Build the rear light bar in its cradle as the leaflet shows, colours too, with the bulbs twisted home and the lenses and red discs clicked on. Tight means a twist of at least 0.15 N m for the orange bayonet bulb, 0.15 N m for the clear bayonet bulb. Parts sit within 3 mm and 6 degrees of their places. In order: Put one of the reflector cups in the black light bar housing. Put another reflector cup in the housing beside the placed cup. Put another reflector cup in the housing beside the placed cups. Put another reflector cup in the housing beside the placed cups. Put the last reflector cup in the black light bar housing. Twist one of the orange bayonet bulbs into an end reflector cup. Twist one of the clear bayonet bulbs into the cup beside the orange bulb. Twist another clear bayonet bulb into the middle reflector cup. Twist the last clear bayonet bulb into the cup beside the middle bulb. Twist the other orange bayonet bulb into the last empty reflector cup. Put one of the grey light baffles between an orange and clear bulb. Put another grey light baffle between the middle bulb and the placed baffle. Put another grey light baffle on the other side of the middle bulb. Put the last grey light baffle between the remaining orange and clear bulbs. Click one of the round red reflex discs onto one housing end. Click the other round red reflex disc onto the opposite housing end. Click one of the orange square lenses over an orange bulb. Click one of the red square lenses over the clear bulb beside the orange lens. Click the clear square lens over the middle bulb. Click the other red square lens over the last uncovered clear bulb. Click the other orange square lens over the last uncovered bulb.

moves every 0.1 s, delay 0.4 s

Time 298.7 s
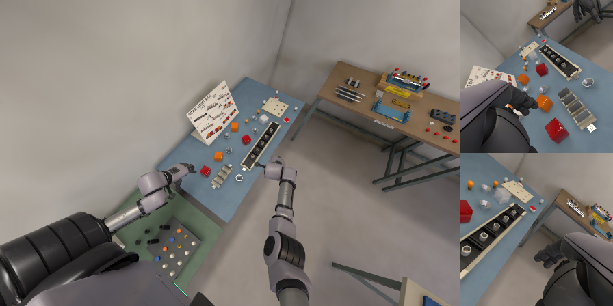C563 R558710333500600500558500581096t515488623i526605624m505606625r484606622l460602603e536631236 L443689309500600500442500418096t515512623i526395624m505394625r484394622l460398603e372627232 E535563

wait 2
Rr501490501l500498501
Rr504458494l505476507
Rr505437467l511447495
Rr503449447l512440467
Rr501478457l507462454
Rr500496479l501490466
Rr500499493l499502485
Rr500500495l500501494
Rl500500496 L503497502
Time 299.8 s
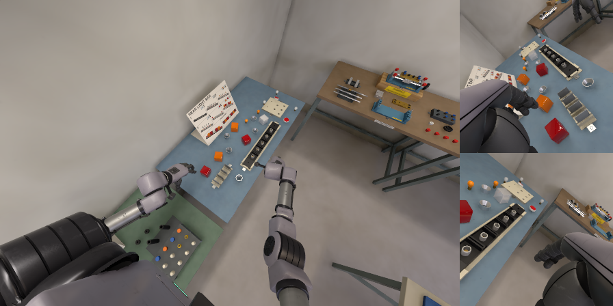C563 R558710333500600500558500581096t515488623i526605624m505606625r489543590l472548597e536631236 L443689309500600500442500418096t515512623i526395624m505394625r484394622l460398603e372627232 E535563

L509493506
L518486512
L526480518
L532475523
L534472524
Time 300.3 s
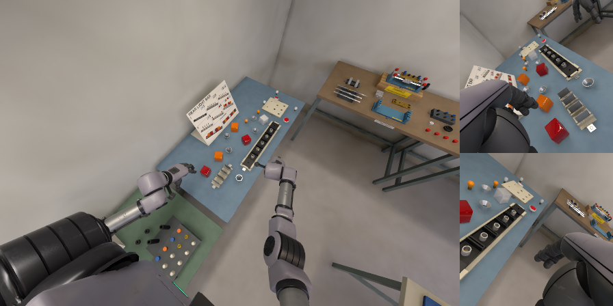C563 R558710333500600500558500581096t515488623i526605624m505606625r489539566l473538560e536631236 L443688309500600500442500418096t515512623i526395624m505394625r484394622l460398603e372627233 E535563

L535472524
L533474523
L528477520
L519484514
L511491507
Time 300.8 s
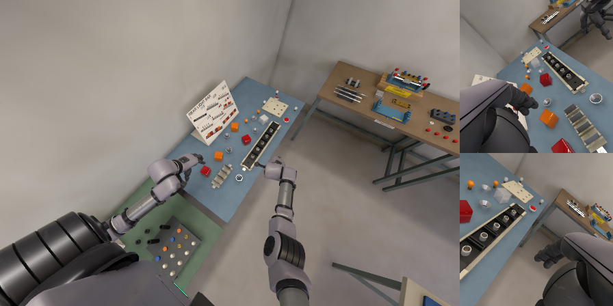C563 R558710333500600500558500581096t515488623i526605624m505606625r489540566l473538559e536631236 L457677319500600500442500418096t515512623i526395624m505394625r484394622l460398603e390642239 E535563

hold
hold
hold
hold
hold
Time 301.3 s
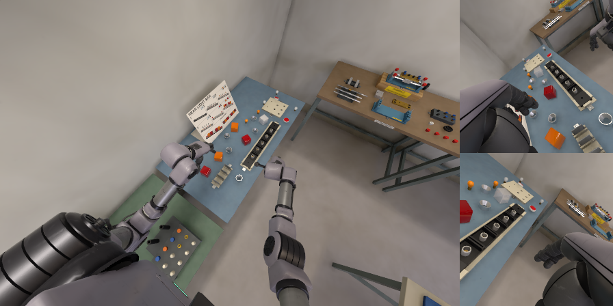C563 R558710333500600500558500581096t515488623i526605624m505606625r489540566l473538559e536631236 L470667328500600500442500418096t515512623i526395624m505394625r484394622l460398603e413652248 E535563

R503500500501501499500
R508500500503502498500
R516500499506504496500
R524498499509506493500
R530496497512507491500
R535493496515508489500
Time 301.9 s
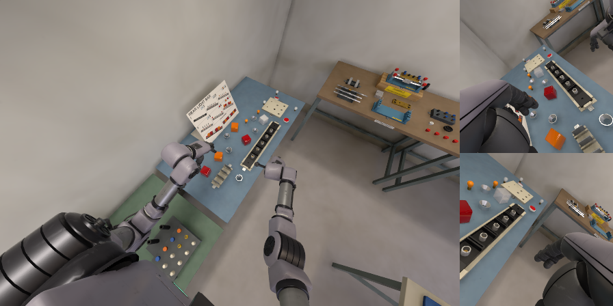C563 R559710333501600501558499581096t515488623i526605624m505606625r489540566l473538559e536631236 L470667328500600500442500418096t515512623i526395624m505394625r484394622l460398603e413652248 E535563

R538490493518507488500
R539485490521505487500
R537481485523503486500
R532476481523499485500
R524473478522494486500
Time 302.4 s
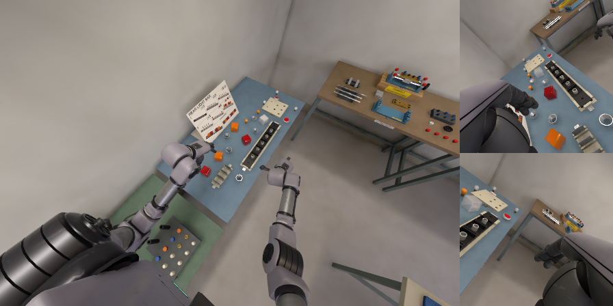C563 R573708332515597518565477572096t515488623i526605624m505606625r489540566l473538559e536637230 L470667328500600500442500418096t515512623i526395624m505394625r484394622l460398603e413652248 E535563

R516471472521489487500
R505473467518485489500e490517458
R495476462512481492500e488516456
R486481458506478494500e488513454
R480487453500477497500
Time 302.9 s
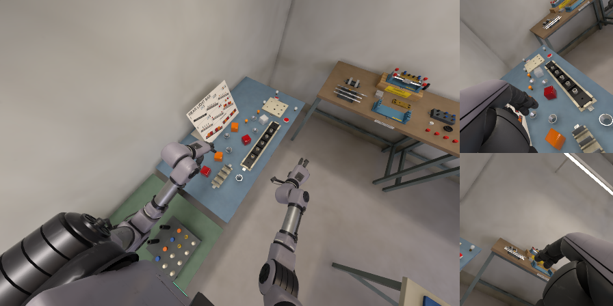C563 R591697326536577553555437554096t515488623i526605624m505606625r489540566l473538559e533647214 L470667328500600500442500418096t515512623i526395624m505394625r484394622l460398603e413652248 E535563

R477495448493478500500
R477501443486480502500
R479505438481484504500
R483507435477489505500
R487506433474495506500
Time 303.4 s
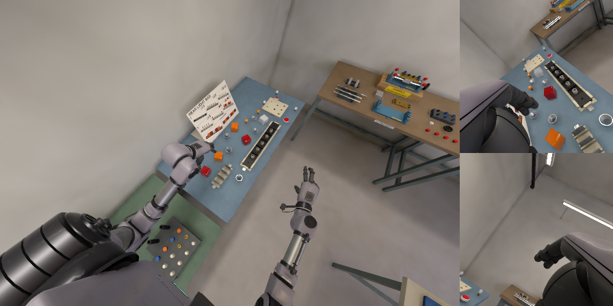C563 R587686306522562576527422556096t515488623i526605624m505606625r489540566l473538559e527654191 L470667328500600500442500418096t515512623i526395624m505394625r484394622l460398603e413652248 E535563

R492503432474500505500
R496499434475505504500
R500495438476508503500
R502491443478511503500
R503488449481513502500
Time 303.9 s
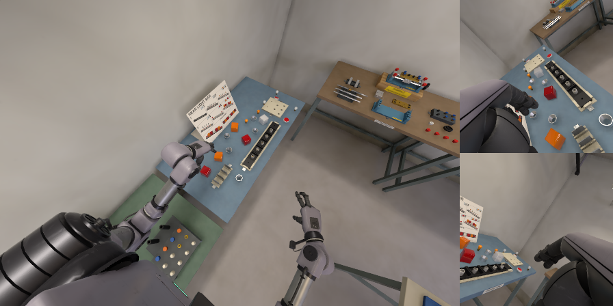C563 R576688273499585552515449585096t515488623i526605624m505606625r489540566l473538559e521655167 L470667328500600500442500418096t515512623i526395624m505394625r484394622l460398603e413652248 E535563

R503488456485512500500
R503488464488511499500
R502490472491509499500
R501492481493507500500 L500500501
R501495489496504500500
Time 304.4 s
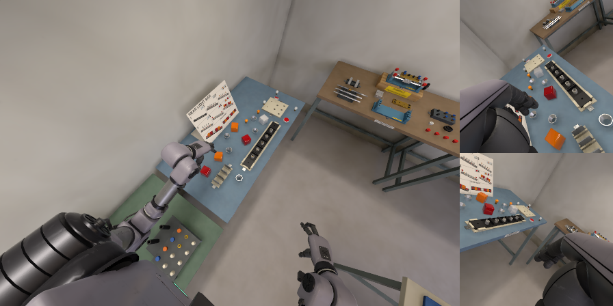C563 R575686239498599515532487594096t515488623i526605624m505606625r489540566l473538559e518650149 L470667328500600500442500418096t515512623i526395624m505394625r484394622l460398603e413652248 E535563

hold
hold
hold
hold
B502497504
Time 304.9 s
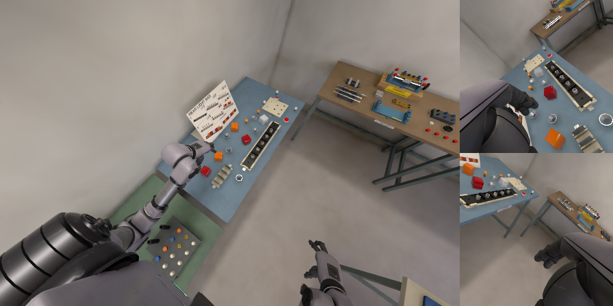C563 R576681226500600501545500589096t515488623i526605624m505606625r489540566l473538559e516647142 L470667328500600500442500418096t515512623i526395624m505394625r484394622l460398603e413652248 E535563

B504493510
B507488518
B510484524
B514480532
R501500500 B517476538
B519472544
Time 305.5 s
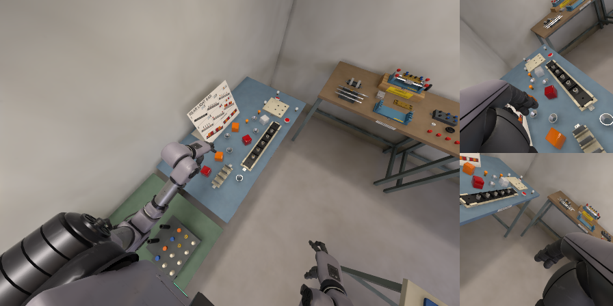C563 R577681226500600500545500589096t515488623i526605624m505606625r489540566l473538559e517647142 L470667328500600500443500418096t515512623i526395624m505394625r484394622l460398603e414652248 E535563

B522468549
B524464555
B527461561
B529459565
B531456569
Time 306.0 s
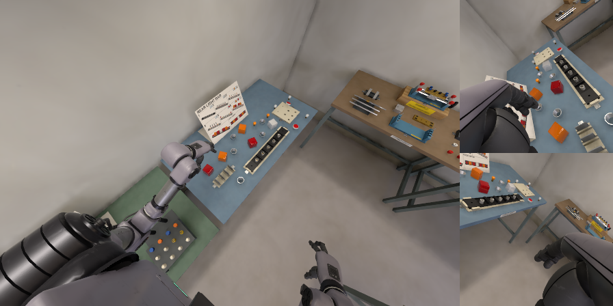C562 R583681230500600500542500591096t515488623i526605624m505606625r489540566l473538559e526647144 L473667328500600500445500416096t515512623i526395624m505394625r484394622l460398603e420652246 E535563

B534453574
B535451577
B536449580
B537448582
B539446586
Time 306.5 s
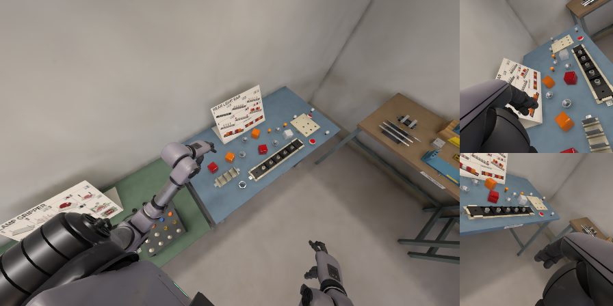C563 R580681228500600500543500590096t515488623i526605624m505606625r489540566l473538559e522647143 L471667328500600500444500417096t515512623i526395624m505394625r484394622l460398603e416652247 E535563

B540446587
B541445587
B540446586
B539447584
B538447584
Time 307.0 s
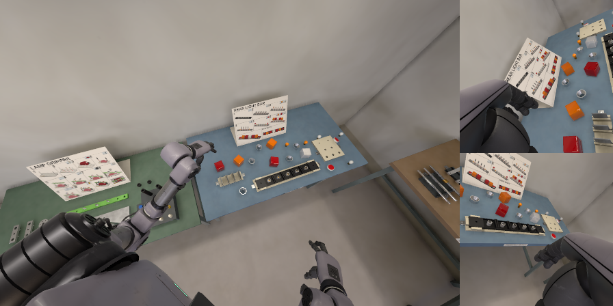C562 R581677232500600500542500591096t515488623i526605624m505606625r489540566l473538559e524643147 L471663330501600500445500416096t515512623i526395624m505394625r484394622l460398603e417648249 E535563

B538448583
B537449582
B535451578
B533453574
B532455570
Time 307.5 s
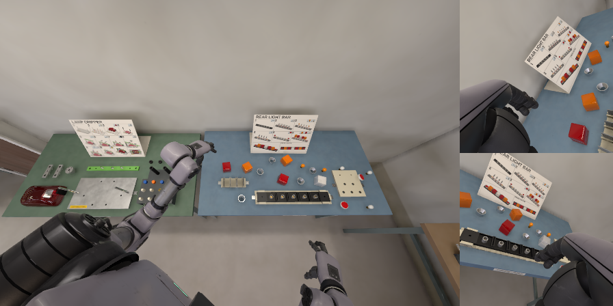C563 R583680229500600500542500591096t515488623i526605624m505606625r489540566l473538559e526647144 L473666328501600500445500416096t515512623i526395624m505394625r484394622l460398603e419651246 E535563

B530458566
B527461561
B525464558
B522468551
B520471545
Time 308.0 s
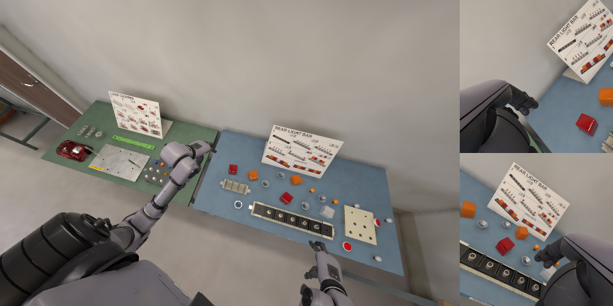C563 R581680233500600500541500591096t515488623i526605624m505606625r489540566l473538559e524646148 L470666331500600500446500416096t515512623i526395624m505394625r484394622l460398603e416651249 E535563

B517474539
B514478533
B511483526
B508487520
B505492512
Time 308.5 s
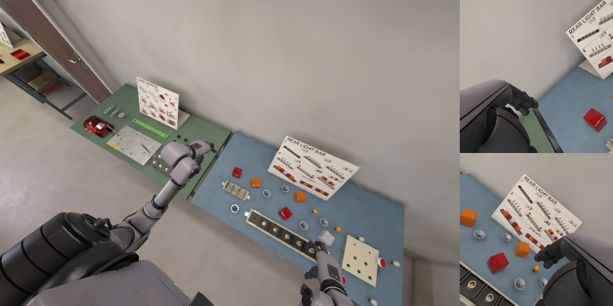C563 R581678228500600500544500590096t515488623i526605624m505606625r489540566l473538559e522645144 L472664329500600500444500417096t515512623i526395624m505394625r484394622l460398603e417650248 E535563

hold
hold
hold
hold
hold
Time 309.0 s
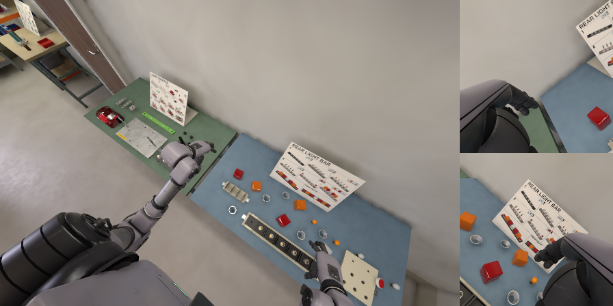C563 R582683230500600500544500590096t515488623i526605624m505606625r489540566l473538559e523650146 L474669330500600500444500417096t515512623i526395624m505394625r484394622l460398603e418655250 E535563

R500501500 L500501500
R500506500e500506500 L500506500e500506500
R500512500e500513500 L500512500e500513500
R500519500e500519500 L500519500e500519500
R500523500e499520500 L500523500e500521499
R500527500e498521500 L500527500e500522497
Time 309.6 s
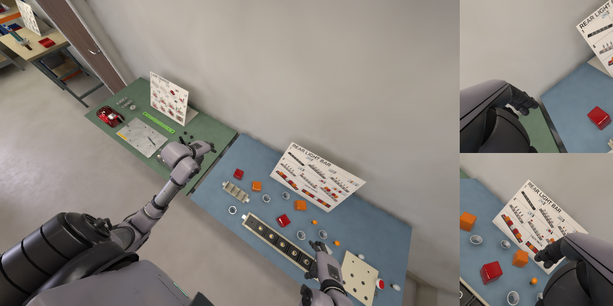C563 R582683230500600500544500590096t515488623i526605624m505606625r489540566l473538559e523650145 L474669331500600500443500418096t515512623i526395624m505394625r484394622l460398603e418655250 E535563

R500524500e499521500 L500524500e500521498
R500520500e500521500 L500521500e500521500
R500519500e500521500 L500520500e500521501
R500521500e500522500 L500521500e500522501
R500522500e500521500 L500521500e500521500
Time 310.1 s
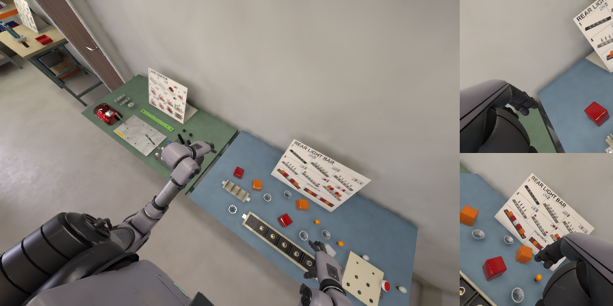C563 R576682226500600500545500589096t515488623i526605624m505606625r489540566l473538559e516647142 L469668328500600500442500418096t515512623i526395624m505394625r484394622l460398603e413652247 E535563

R500522500e500521500 L500521500e500521500
R500520500e500521500 L500521500e500521500
R500519500e500521500 L500520500e500520500
R500520500e500521500 L500520500e500521500
R500521500e500521500 L500521500e500521500
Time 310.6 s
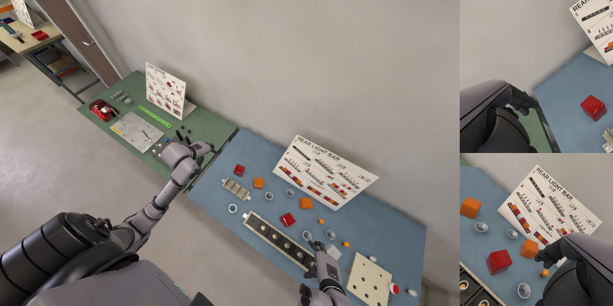C563 R579683224500600500544500590096t515488623i526605624m505606625r489540566l473538559e519648140 L471670326500600500443500418096t515512623i526395624m505394625r484394622l460398603e415653245 E535563

R500519500e501521500 L500519500e500521501
R500513500e502520500 L500513500e500519504
R500506500e502512500 L500506500e499512503
hold
hold
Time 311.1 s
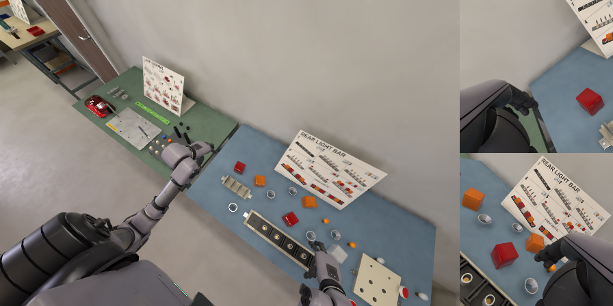C563 R579684226500600500544500590096t515488623i526605624m505606625r489540566l473538559e519648142 L471670327500600500443500418096t515512623i526395624m505394625r484394622l460398603e416653246 E535563

hold
hold
R500501500 E499500
E486501
E458504
